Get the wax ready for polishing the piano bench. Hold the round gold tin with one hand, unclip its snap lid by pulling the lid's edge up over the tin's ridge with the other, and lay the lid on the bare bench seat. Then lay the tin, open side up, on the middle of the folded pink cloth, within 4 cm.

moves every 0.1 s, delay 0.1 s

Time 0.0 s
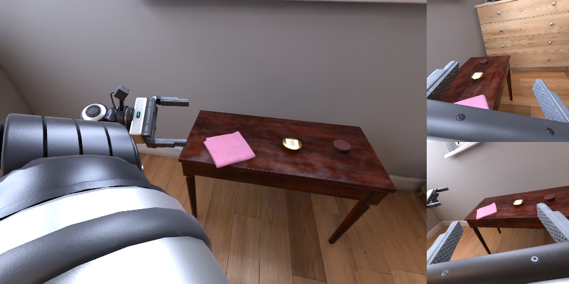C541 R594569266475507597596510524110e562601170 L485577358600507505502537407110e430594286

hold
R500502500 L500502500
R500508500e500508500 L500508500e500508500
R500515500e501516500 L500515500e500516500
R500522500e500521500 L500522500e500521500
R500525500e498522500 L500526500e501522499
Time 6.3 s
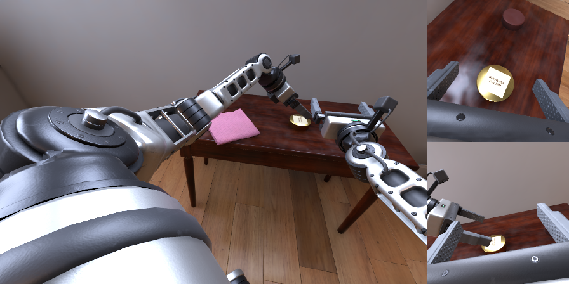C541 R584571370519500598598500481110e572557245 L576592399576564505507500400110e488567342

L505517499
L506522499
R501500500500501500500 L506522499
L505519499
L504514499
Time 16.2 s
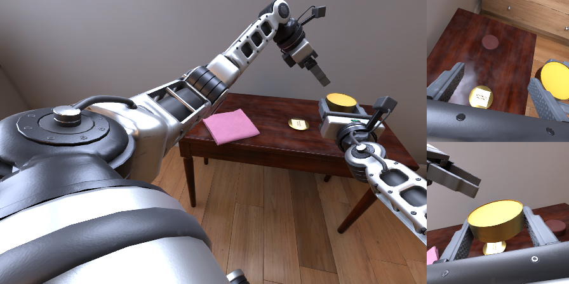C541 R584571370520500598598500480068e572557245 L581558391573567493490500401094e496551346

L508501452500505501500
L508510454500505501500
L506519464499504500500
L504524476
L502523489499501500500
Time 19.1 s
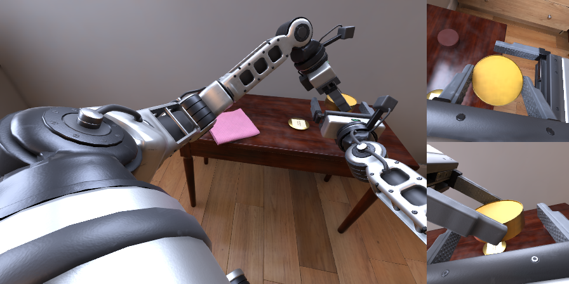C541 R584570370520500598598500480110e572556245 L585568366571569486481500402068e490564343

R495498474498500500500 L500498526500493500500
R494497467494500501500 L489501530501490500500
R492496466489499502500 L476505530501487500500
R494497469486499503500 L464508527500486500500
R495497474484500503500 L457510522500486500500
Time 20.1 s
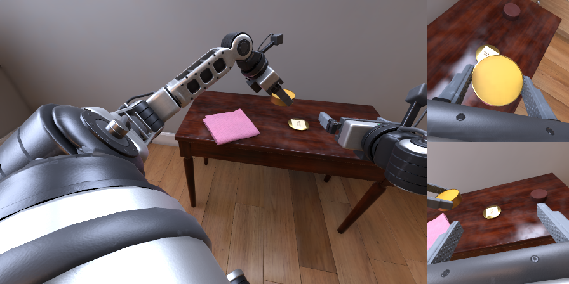C541 R580568347518530593598500481110e593531231 L550577389571568519525500403068e456568341

R500500500 L451513513500488500500
L452516513500488501500
L453521512500487501500
L459526510500488500500
L467532509499489500500
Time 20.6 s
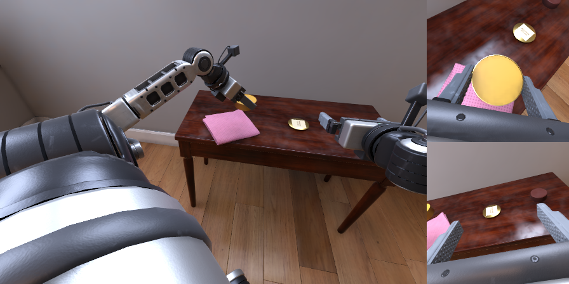C541 R580568347518531593598500481110e593530231 L524587395565568534547500412068e437571331

L478533507499491501500
L488532503500494501500e504524483
L495526501500497500500e512528484
L499520500500498500500e515524487
L500510500e510514492
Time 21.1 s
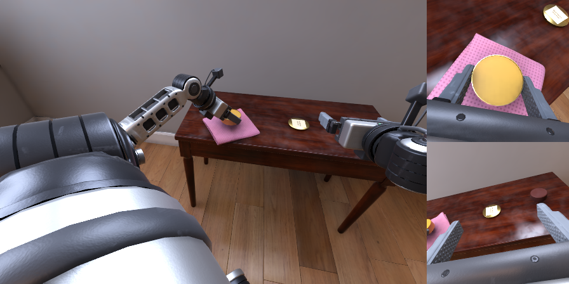C541 R580568347518531593598500481110e593530231 L518601397561568540555500417068e439583322

L500504500
hold
hold
L500502500500500500531
hold
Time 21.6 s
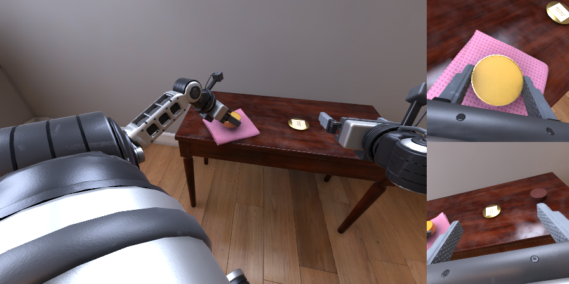C541 R580568347518531593598500481110e593530231 L518602397560569540556500417086e440584321

hold
hold
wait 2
L498488498e503502499
L494476496e506505498
L487468491e507508496
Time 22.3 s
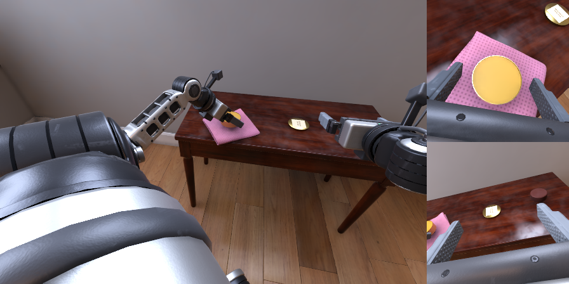C541 R580568347518531593598500481110e593530231 L517598397561568541556500417099e442585321

R500500500 L481465488e501504496
L479465486e493498498
L479469485e489495498
L481475486e490495498
L484480489
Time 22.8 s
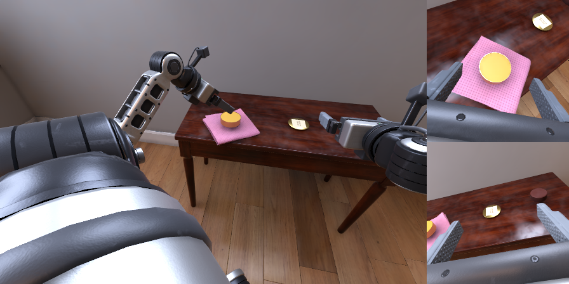C541 R580568347518531593598500481110e593530231 L506580389561568541556500417099e439585319

L490489494
hold
hold
hold
hold
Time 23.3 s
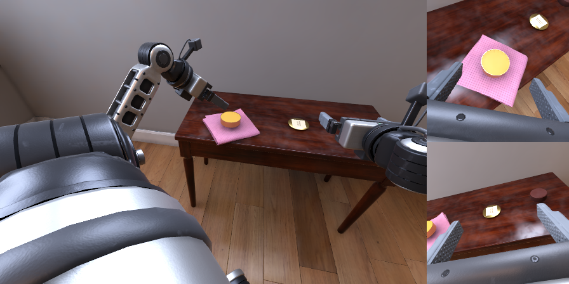C541 R580568347518531593598500481110e593530231 L503578388561569540556500417099e438585319

hold
hold
hold
hold
hold
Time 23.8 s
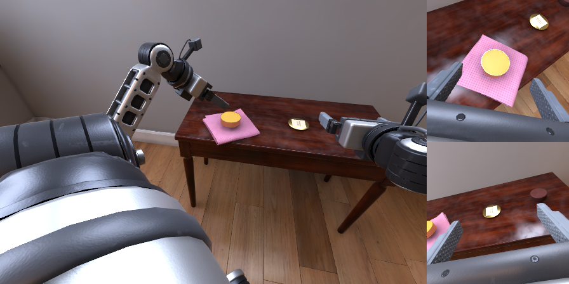C541 R580568347518531593598500481110e593530231 L503578388561569540556500417099e438585319

done
